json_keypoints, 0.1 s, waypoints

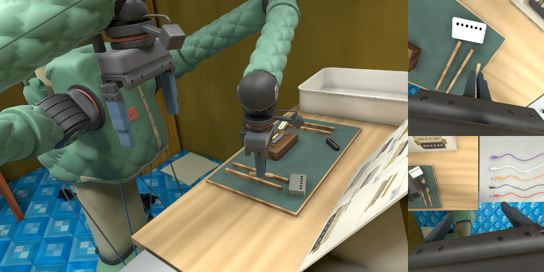R 560 -400 329, 0 0 -100, 0 -100 0, 110. L 644 -139 82, -2 0 -100, 12 -99 0, 5. Camera 866 -745 515, -47 76 -45, 88 46 -13
{"right": {"points": [560.1, -400.4, 448.8, 560.0, -335.4, 328.8, 559.9, -465.4, 328.8]}, "left": {"points": [645.7, -139.4, 201.8, 645.2, -151.9, 81.8, 642.3, -127.0, 81.8]}}

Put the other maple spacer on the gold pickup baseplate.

{"right": {"points": [560.7, -400.7, 448.5, 560.7, -335.8, 328.4, 560.5, -465.8, 328.6]}, "left": {"points": [653.8, -87.3, 211.2, 647.5, -94.7, 91.1, 639.4, -75.9, 92.1]}}
